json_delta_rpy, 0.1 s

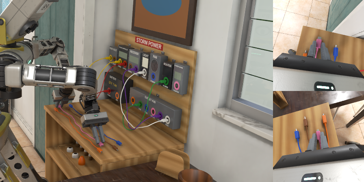R 424 -104 21, 26 -59 -77, -92 -40 -1, 14. L 215 383 17, -26 59 -76, 92 39 0, 17. Base. Camera 351 -1582 665, 14 95 -27, 99 -12 7

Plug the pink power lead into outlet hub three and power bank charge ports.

{"right": {"position": {"x": -0.2, "y": 2.4, "z": 6.8}, "rotation": {"roll": 0.0, "pitch": 0.0, "yaw": 1.0}, "grip": 0.00}, "left": {"position": {"x": 4.6, "y": -7.4, "z": 6.4}, "rotation": {"roll": 0.1, "pitch": 0.0, "yaw": -1.1}, "grip": 0.00}}
